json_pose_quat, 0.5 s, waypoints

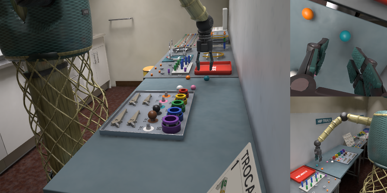R 776 183 91, -1 0 -100, 100 7 -1, 52. Base. Camera 919 -1125 431, -34 87 -35, 94 33 -9
{"arm": {"position": [0.776, 0.183, 0.091], "rotation": [0.001, -0.684, -0.730, 0.004], "gripper": 0.052}, "base": [0.000, 0.000, 0.000]}

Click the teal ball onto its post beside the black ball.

{"arm": {"position": [0.786, 0.214, 0.075], "rotation": [-0.001, -0.686, -0.728, 0.001]}, "base": [0.000, 0.000, 0.001]}
